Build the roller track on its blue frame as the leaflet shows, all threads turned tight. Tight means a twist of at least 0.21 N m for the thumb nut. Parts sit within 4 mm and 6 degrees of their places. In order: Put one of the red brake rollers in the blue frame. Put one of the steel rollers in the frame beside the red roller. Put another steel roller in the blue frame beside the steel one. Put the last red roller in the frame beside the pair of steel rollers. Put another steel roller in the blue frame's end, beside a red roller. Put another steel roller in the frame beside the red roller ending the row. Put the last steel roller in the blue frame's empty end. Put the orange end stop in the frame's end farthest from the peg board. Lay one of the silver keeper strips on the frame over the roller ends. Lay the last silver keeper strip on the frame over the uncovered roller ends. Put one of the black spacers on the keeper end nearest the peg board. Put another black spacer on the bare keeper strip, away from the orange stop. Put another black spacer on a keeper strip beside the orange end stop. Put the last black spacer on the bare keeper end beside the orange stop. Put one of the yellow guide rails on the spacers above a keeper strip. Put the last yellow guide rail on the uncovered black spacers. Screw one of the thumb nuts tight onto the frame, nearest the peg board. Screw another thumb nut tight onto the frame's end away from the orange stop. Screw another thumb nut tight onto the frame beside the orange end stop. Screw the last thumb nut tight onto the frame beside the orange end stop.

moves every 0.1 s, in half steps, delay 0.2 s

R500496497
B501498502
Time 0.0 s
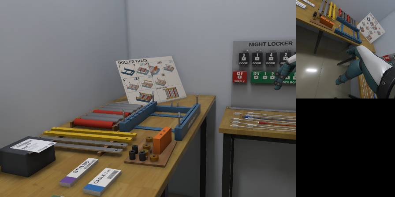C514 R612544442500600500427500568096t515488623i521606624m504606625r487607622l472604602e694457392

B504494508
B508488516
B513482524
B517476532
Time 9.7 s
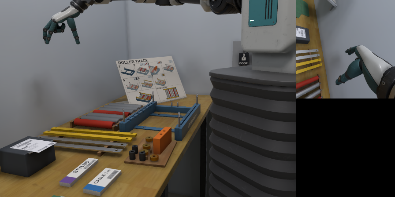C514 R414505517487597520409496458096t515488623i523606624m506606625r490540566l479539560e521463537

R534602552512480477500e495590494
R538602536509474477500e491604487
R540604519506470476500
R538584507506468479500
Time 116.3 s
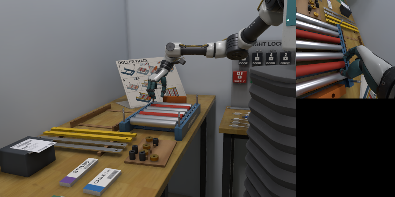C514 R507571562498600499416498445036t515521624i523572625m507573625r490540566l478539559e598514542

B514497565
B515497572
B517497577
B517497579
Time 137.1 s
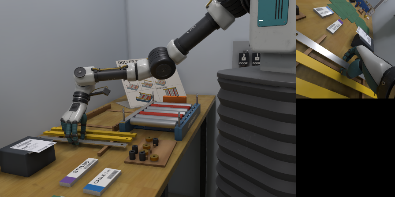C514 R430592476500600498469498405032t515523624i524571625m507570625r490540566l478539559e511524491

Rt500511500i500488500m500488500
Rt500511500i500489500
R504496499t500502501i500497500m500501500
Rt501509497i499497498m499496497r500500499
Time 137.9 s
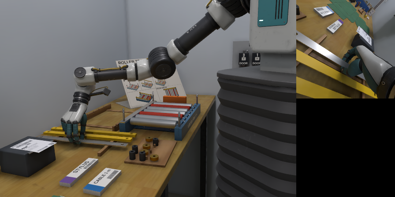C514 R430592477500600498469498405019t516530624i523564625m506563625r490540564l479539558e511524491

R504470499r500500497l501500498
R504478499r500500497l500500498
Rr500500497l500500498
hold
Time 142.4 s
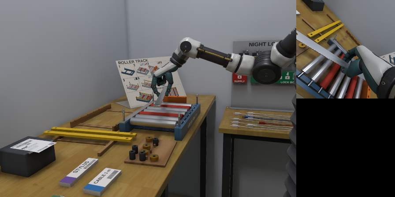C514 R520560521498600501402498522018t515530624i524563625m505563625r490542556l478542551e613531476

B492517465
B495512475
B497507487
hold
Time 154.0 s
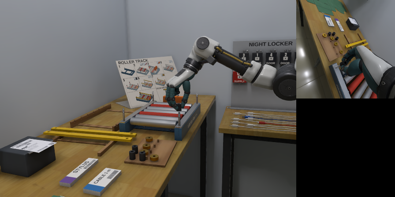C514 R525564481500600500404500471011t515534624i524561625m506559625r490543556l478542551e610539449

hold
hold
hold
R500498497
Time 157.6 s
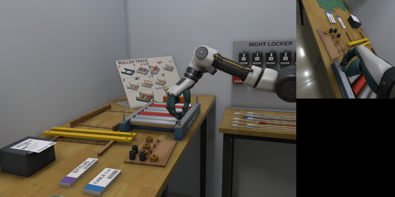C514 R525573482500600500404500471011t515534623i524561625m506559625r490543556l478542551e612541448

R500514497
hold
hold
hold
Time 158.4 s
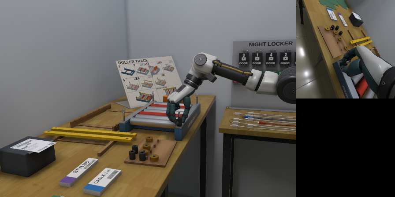C514 R525579482500600500404500471013t515532624i524561625m506559625r490543556l478542551e612542446

R502498499t500494500i500507500m500509500r500499502l500499501
Rt500494500m500508500r500497503l501497503
Rr500498506l500499504
Rm500501500r500499504l500499503
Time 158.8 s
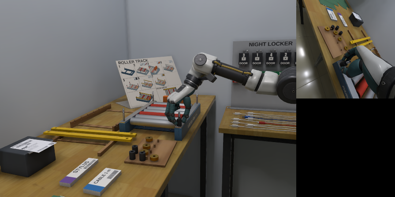C514 R525579482500600500404500471024t515527624i524567625m506566625r490542557l478541551e612542446

R500484497r500500503l500501504
R500462497t500500501r500500502l501499504
R502436499r500500502l501499504
R503414500r500500502
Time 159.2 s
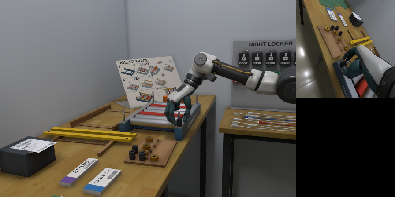C514 R525578482500600500404500471029t515525624i524569625m506569625r490540562l478540556e612542447

R512420508500506500500r500500502
R525448523500516500500r500500502
R529478528499518498500
hold
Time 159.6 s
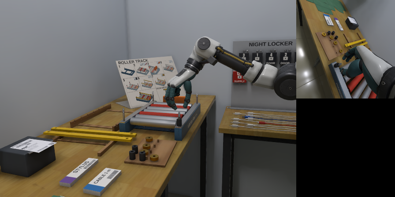C514 R527563484500600501403500475029t515525625i524569625m506569625r490540565l479539560e613539452

hold
R499498496
hold
B500500501
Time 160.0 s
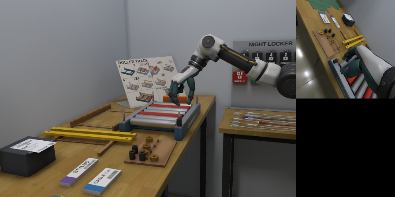C514 R530562487500600500402500480029t515525625i524569625m506569625r490540566l479539560e615539453

B502500509
R502496499 B505499524
B509499542
B512499557
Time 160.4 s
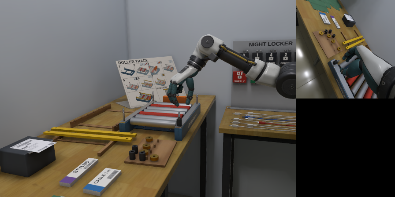C514 R528562485500600500402500478029t515525625i524569625m506569625r490540566l479539560e615539453

R496500498500500500500 B514499566
B514499569
B514499567
B513499562
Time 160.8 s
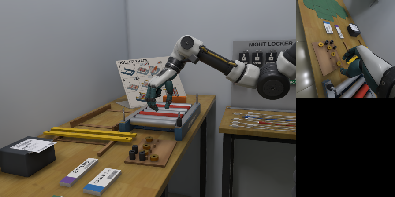C514 R504562470500600500407500462029t515525625i524569625m506569625r490540566l479539560e598539453

R503494497 B510499549
B507499534
B503500515
hold
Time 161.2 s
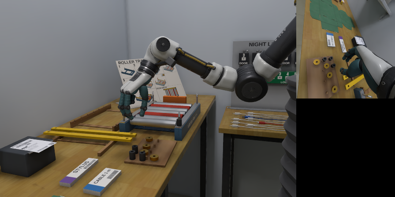C514 R484562451500600500415500448029t515525625i524569625m506569625r490540566l479539560e578539449

hold
hold
hold
hold
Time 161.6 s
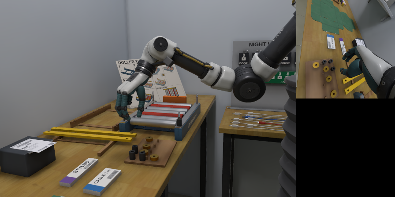C514 R484562449500600500416500446029t515525625i524569625m506569625r490540566l479539560e576539448

R502516499
R504536499
R506558500
R503568500
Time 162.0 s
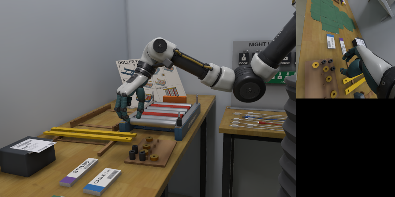C514 R483566449500600500416500446029t515525625i524569625m506569625r490540566l479539560e576540448

R504578502
R503576500501502502500
R503566500
R503556497
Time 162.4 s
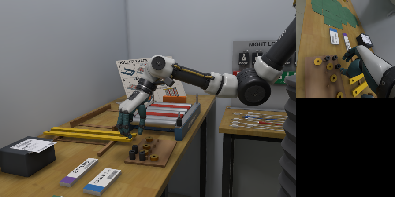C514 R484581450500600500415500447029t515525625i524569625m506569625r490540566l479539560e579542445

R502536499
R502520499
R502506499
hold
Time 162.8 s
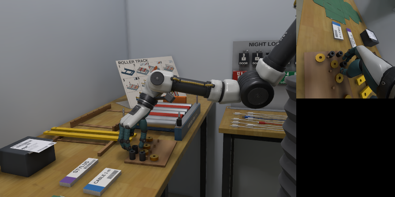C514 R484590450500600500415500447029t515525625i524569625m506569625r490540566l479539560e579543443

hold
hold
Rt500511500i500489500m500489500
Rt500506499i499498500m500498500
Rt500504500i499497500m500497500
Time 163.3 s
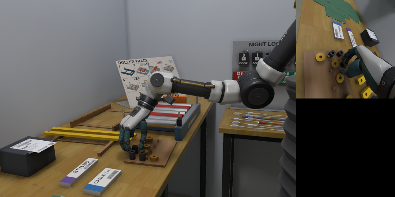C514 R484591450500600500415500447024t515527625i524566626m506566625r490540566l479539560e579543443

Rt500505500i499495500m500495500
Rt500503500i500495500m500495500
Rt500502500m500495500
Rt501508497i500496498m500498498l500500499
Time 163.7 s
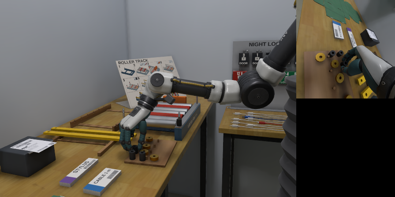C514 R484591450500600500415500447014t515532625i524562626m507561625r490540566l479539560e579543443

Rt502517494i499493497m499495497r500500497l500500498
Rl501500497
Ri498492498r500500497
Rm500494498r500500497l501501497
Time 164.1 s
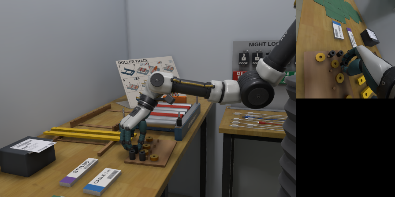C514 R484591450500600500415500447011t515534624i524561625m506560625r490540563l479539558e579543443

R502494499i498491497r500500497
R502484499i498490496r500500497l500500498
R502468499t501515495m500494497r500501497l500500498
R502446499l500500498
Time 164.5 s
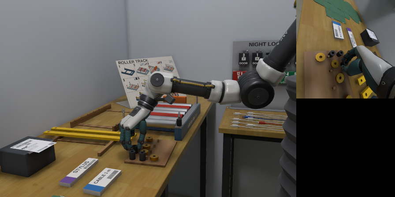C514 R484591450500600500415500447011t515535624i524562626m506560625r490540560l479540555e579543443

R500426497t501516495m500494497r500501498l500501498
R502414499i499490497r500501498
R502410499t501517494l500501499
R498416513500506500500m500493497r499501499l500501499
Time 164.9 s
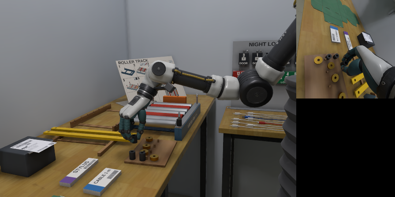C514 R484577450499600500415500447011t515534624i524561625m506560625r490541557l479540552e579542446

R491424536499516498500i498489497r499501499
R485446563499528498500t502518494l500501499
R480470588500536500500r500501499
R476490599500542500500t502519493i497489496m499492497
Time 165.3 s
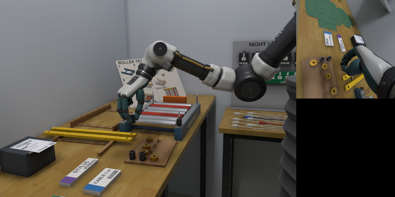C514 R482562457500600500410500456011t515535624i524561626m507560625r490542556l478542551e576537452

R476496604500544500500t502520493i497488496r500501500
R474496606502546499500
R476498602503544500500
R475496600501544502500
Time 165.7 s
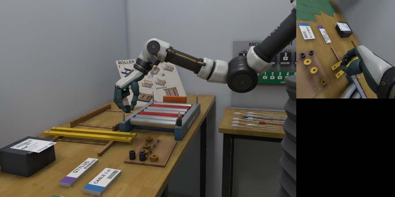C514 R477562478501600499401501485010t515535624i523561626m506560625r490543556l478542551e573531459

R474496603501544502500
R477500590501540502500
R486512564503528500500
R494514534503516500500
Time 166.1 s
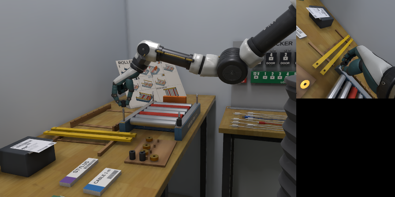C514 R471562499500600499401500515010t515535624i524561626m506560625r490543556l478542551e566524461

R499506511
hold
hold
hold
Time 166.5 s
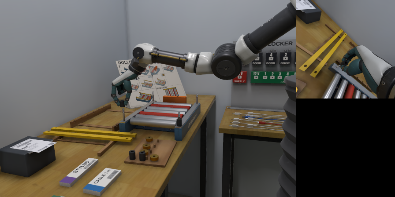C514 R470564504500600500403500523010t515535624i524561626m506560625r490543556l478542551e563522460

R504500499
R507504499
R507506499
R506506498
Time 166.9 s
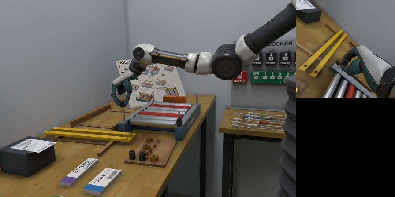C514 R471565504500600500403500522010t515535624i524561626m506560625r490543556l478542551e564522460

R503506497
R503506497t501519493i498487495
hold
hold
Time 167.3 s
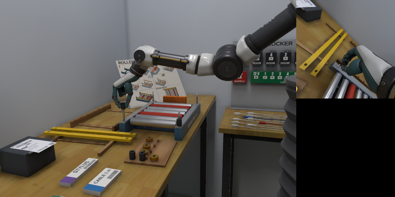C514 R471567504500600500403500522010t515535624i524561626m506560625r490543556l478542551e564523460

hold
hold
hold
hold
hold
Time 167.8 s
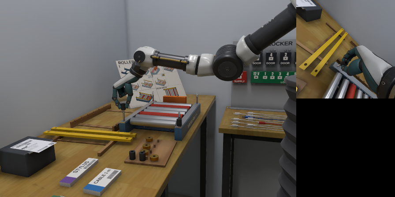C514 R471567504500600500403500522010t515535624i524561626m506560625r490543556l478542551e564523460

hold
R503500497
R503506497
R503514497
R503516497
R503512497
R503504497
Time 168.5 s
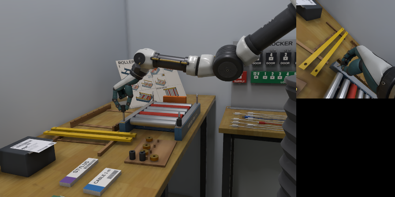C514 R471570504500600500403500522010t515535624i524561626m506560625r490543556l478542551e564524460

hold
R503502497
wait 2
R504500499
R503496500
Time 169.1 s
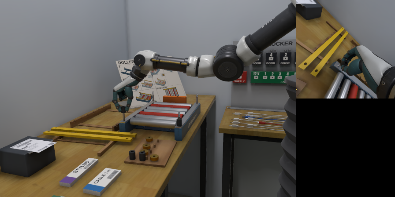C514 R471571504500600500403500522010t515535624i524561625m506560625r490543556l478542551e564523459

R502496499
R499496496
hold
R502496493
R506496495
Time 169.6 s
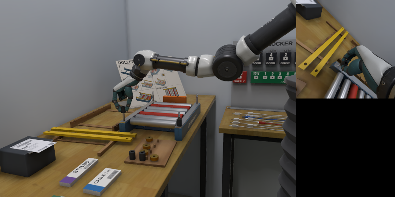C514 R471571504500600500403500522010t515535624i524561625m506560625r490543556l478542551e564523459

R507496496
R506494500
R504496502
R503498500
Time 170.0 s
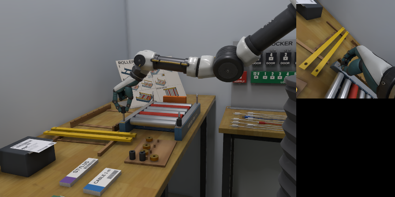C514 R471571504500600500403500522010t515535624i524561625m506560625r490543556l478542551e565524459

R502500496
R502500496
hold
hold
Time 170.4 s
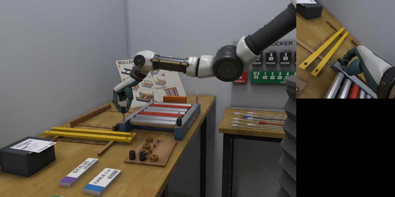C514 R471571504500600500403500522010t515535624i524561625m506560625r490543556l478542551e564524459

hold
R503506497
R503516497
R504528499
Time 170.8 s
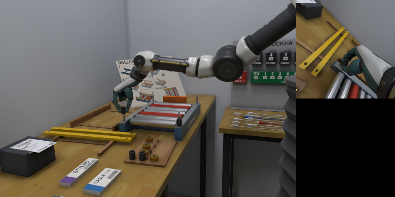C514 R471572504500600500403500522010t515535624i524561625m506560625r490543556l478542551e564524459

R503532500
R504526499
R504514499
hold
